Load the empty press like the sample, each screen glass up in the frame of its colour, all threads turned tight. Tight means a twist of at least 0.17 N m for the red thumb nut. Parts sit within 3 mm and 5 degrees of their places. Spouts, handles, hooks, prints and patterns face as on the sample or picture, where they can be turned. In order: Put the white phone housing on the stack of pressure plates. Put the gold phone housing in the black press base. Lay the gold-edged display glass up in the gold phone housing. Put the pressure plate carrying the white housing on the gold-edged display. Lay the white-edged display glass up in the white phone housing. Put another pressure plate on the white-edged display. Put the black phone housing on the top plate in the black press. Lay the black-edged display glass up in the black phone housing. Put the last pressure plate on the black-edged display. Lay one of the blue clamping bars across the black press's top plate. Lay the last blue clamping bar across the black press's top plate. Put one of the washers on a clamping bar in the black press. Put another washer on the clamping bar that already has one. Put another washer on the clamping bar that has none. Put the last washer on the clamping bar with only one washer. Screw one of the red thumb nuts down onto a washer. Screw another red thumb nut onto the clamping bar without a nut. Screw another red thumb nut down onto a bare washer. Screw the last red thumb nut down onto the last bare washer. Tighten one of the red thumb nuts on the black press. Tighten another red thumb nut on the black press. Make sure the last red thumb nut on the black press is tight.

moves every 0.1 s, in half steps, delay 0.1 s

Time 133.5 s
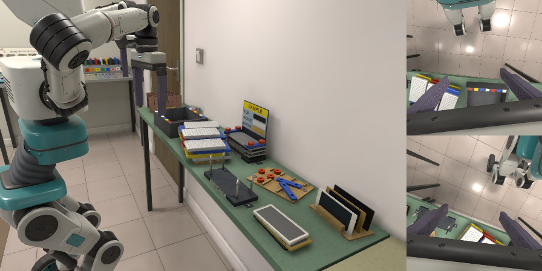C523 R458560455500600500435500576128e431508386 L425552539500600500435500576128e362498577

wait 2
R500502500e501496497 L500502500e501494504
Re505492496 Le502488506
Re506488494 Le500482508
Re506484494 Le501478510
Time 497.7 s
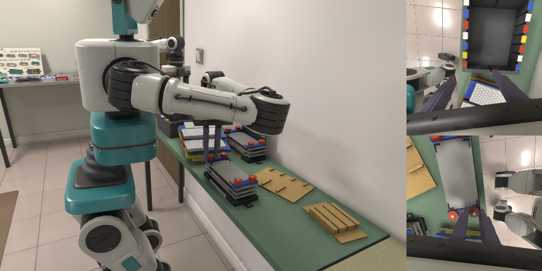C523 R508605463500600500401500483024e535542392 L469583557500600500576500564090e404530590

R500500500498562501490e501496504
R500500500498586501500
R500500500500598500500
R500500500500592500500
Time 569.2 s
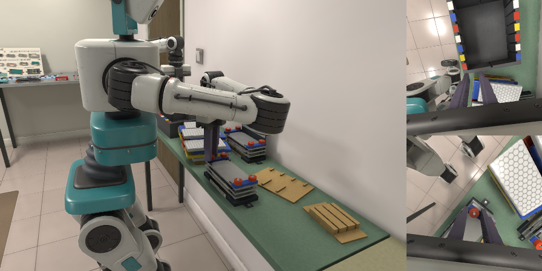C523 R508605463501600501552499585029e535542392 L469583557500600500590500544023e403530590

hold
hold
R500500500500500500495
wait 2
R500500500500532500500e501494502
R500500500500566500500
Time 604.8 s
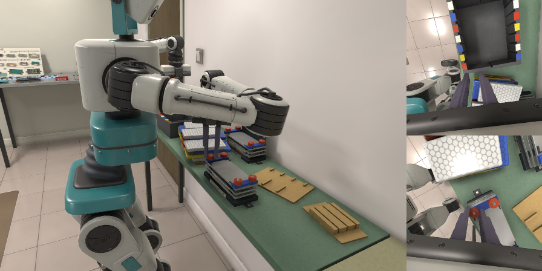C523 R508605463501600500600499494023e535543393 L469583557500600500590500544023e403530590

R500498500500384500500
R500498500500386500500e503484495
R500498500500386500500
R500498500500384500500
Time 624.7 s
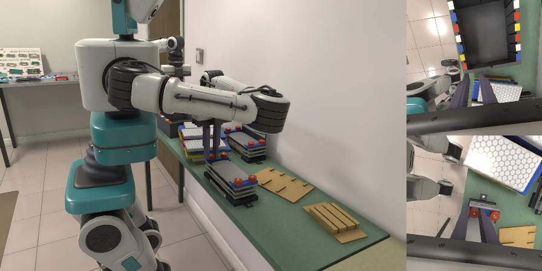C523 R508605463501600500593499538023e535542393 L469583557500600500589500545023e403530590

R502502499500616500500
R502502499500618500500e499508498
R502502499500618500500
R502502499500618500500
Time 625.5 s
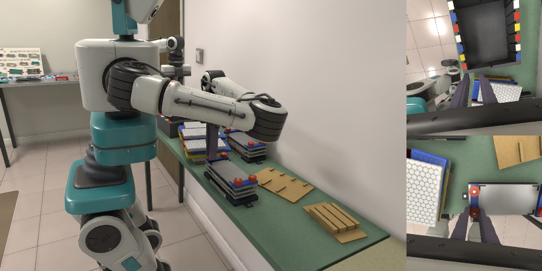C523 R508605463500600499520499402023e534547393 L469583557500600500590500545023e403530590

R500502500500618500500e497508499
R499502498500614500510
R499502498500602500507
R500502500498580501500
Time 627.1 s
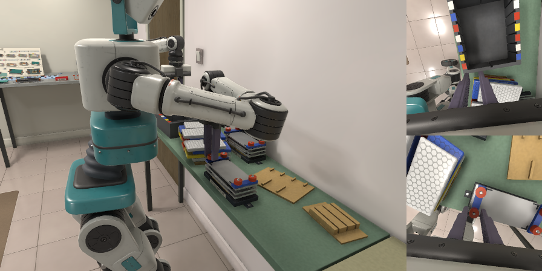C523 R508605463501600499566499425030e534546394 L469583557500600500590500545023e403530590

R500500500501384502500
R500500500500384500500e503482497
R500500500502384499500
R500500500500384500500
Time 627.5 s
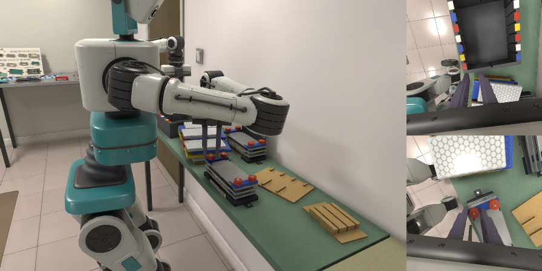C523 R508605463501600500600499502030e535543393 L469583557500600500590500545023e403530590

R500500500500384500500
R498500501500384500500
R500500500500384500500
R500498500500384500500
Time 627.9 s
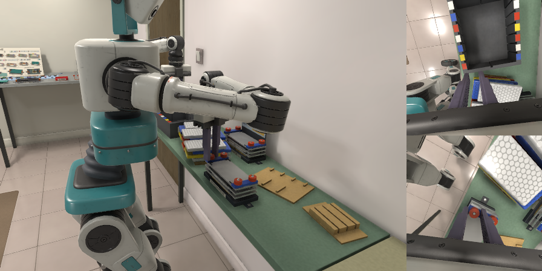C523 R508605463501600501562499578030e535541392 L469583557500600500590500545023e403530590

R500498500498384501500
R500500500498384501500
R500502500500384500500
R500500500500384500500
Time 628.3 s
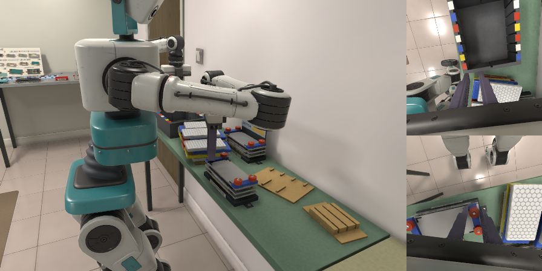C523 R508605463500600501481499598030e535539392 L469583557500600500590500545023e403530590

R500500500500384500500
R500500500500384500500
R500500500500384500500
R500498500500386500500
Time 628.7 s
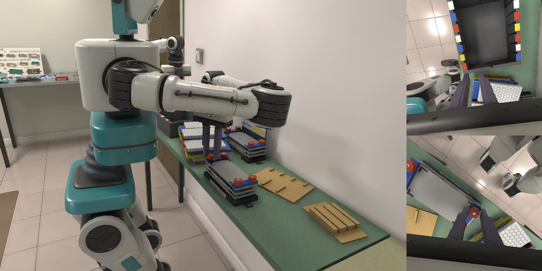C523 R508605463499600501412499548030e535538392 L469583557500600500590500545023e403530590

R500500500500400500500
R500500500500420500489
R500500500500450500500
R500500500500478500500
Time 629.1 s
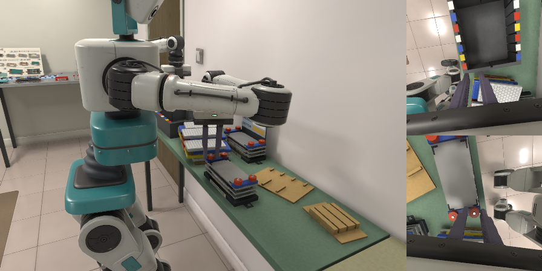C523 R508605463499600500402499483030e535537392 L469583557500600500590500545023e403530590

hold
R500500500500498500500
hold
hold
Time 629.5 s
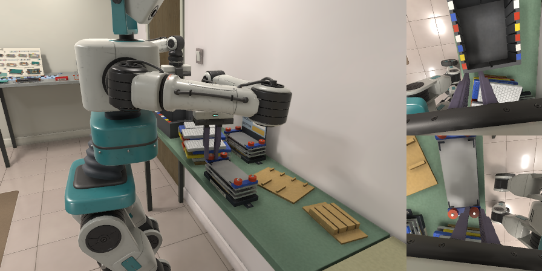C523 R508605463499600500403499477023e535537392 L469583557500600500590500545023e403530590

hold
R500500500500500500495
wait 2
R500500500500534500500e499494504
R500500500500568500500
R500500500500594500500
R500500500500608500500
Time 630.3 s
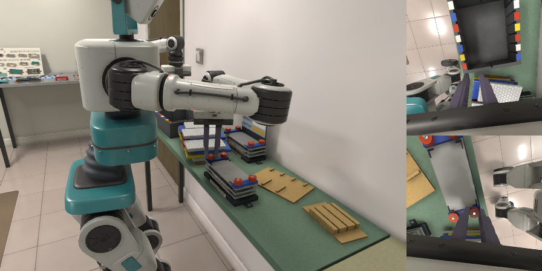C523 R508605463499600501400499501023e535536392 L469583557500600500590500545023e403530590

R500500500500616500500
R500500500498618501500
R500500500498618501500
R500500500500618500500
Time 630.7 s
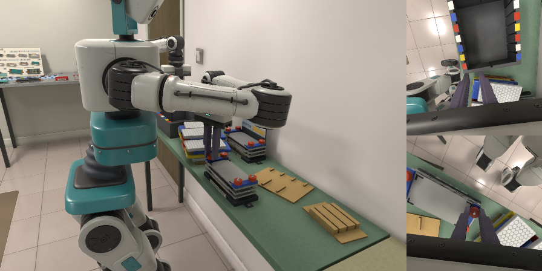C523 R508605463499600501435499576023e535538392 L469583557500600500590500545023e403530590

R500500500500618500500e500502500
R500500500498618501500
R500500500498618501500
R500500500500618500500
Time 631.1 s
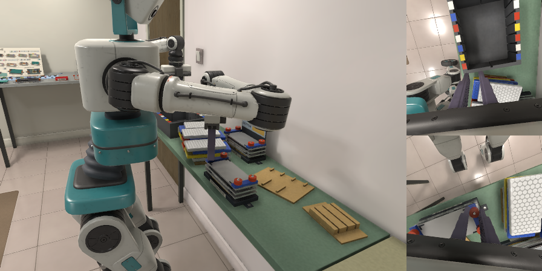C523 R508605463500600501517499599023e535540392 L469583557500600500590500545023e403530590

R500500500500618500500
R500500500500618500500
R500500500500618500500
R500500500500618500500e499506504
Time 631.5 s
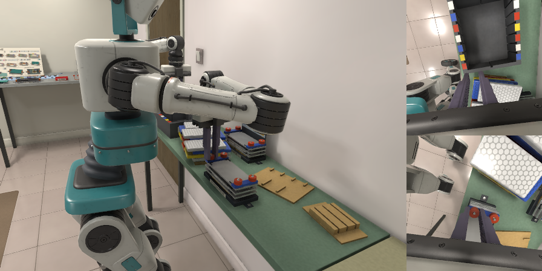C523 R508605463501600501587499549023e535542393 L469583557500600500590500545023e403530590

R500500500500618500500
R500500500500618500500
R500500500500618500500
R500500500500618500500
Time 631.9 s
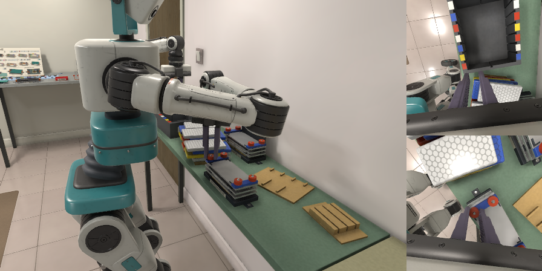C523 R508605463501600500593499464023e535544393 L469583557500600500590500545023e403530590

R500500500500618500500
R500500500500618500500e499506498
R500500500500618500500
R500500500500618500500
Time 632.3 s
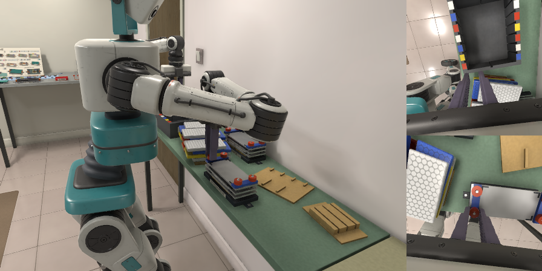C523 R508605463500600499531499405023e534546394 L469583557500600500590500545023e403530590

R500500500500618500500
R500500500500616500510
R500500500500602500508
R500500500500580500500
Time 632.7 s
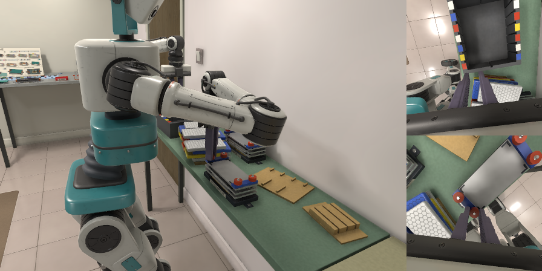C523 R508605463499600499447499415023e534549393 L469583557500600500590500545023e403530590

R500500500500542500500
R500500500500502500500
R500500500500462500500
R500500500500432500500
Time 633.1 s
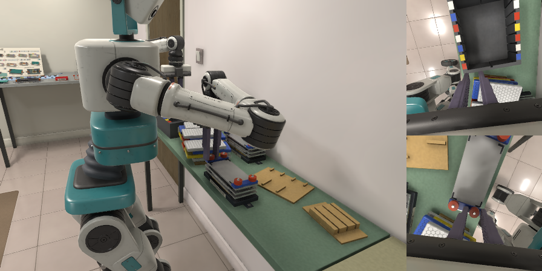C523 R508605463499600500421499438031e533550393 L469583557500600500590500545023e403530590

R500500500500408500500
R500500500500392500500
R500500500500386500500
R500500500500384500500
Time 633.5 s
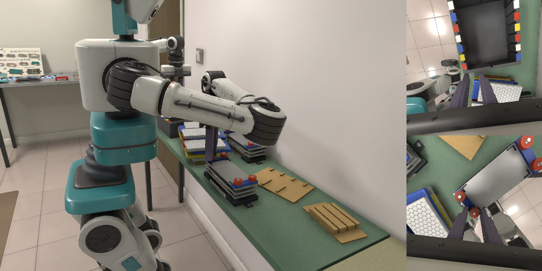C523 R508605463500600499474499403031e534548394 L469583557500600500590500545023e403530590

R499500498500384500500e503484497
R500500500500384500500
R500500500500384500500
R500500500501384502500
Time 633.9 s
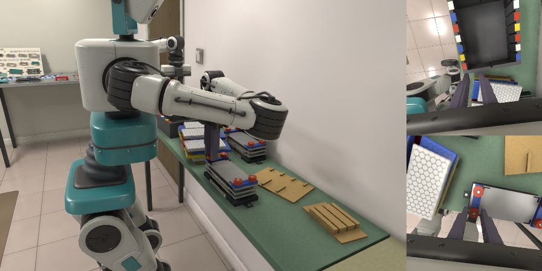C523 R508605463501600499557499418031e535545394 L469583557500600500590500545023e403530590

R500500500501384502500
R500500500500384500500
R500500500500384500500
R501500502500384500500
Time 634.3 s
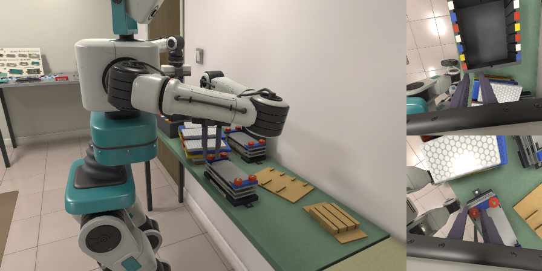C523 R508605463501600500600499491031e535543393 L469583557500600500590500545023e403530590

R501500502500384500500
R500500500501384502500
R500500500501384502500e502482493
R500500500500384500500
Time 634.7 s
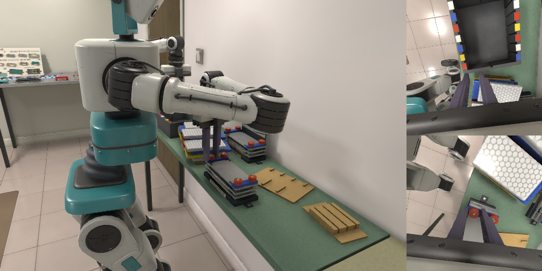C523 R508605463501600500571499570031e535542393 L469583557500600500590500545023e403530590

R500498500500384500500
R500500500500384500500
R500500500500384500500
R500500500500384500500
